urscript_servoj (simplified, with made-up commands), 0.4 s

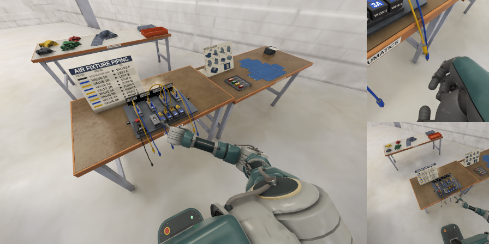R joints 25 35 -49 108 9 -99 117, 494 -167 911, 15 19 -97, 41 -91 -12, 15, tips 17 25 107, 17 68 108, 6 43 74, -10 40 66, -21 39 59. Torso joints 847. Base. Head -23 50. Camera 124 -33 1563, 59 -25 -77, -39 -92 0
servoj([0.4301, 0.6191, -0.8616, 1.8767, 0.1546, -1.7218, 2.0365])
rq_move(214)
set_thumb([0.017, 0.025, 0.107])
set_index([0.017, 0.068, 0.108])
set_middle([0.006, 0.043, 0.074])
set_ring([-0.010, 0.040, 0.066])
set_little([-0.021, 0.039, 0.059])
set_torso([0.847])
set_base([0.000, 0.000, 0.0000])
set_head([-0.3982, 0.8805])

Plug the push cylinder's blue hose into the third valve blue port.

servoj([0.3444, 0.5734, -0.9273, 1.6653, 0.0622, -1.4938, 2.1036])
set_thumb([0.017, 0.024, 0.107])
set_ring([-0.010, 0.040, 0.065])
set_torso([0.846])
set_head([-0.3969, 0.8781])
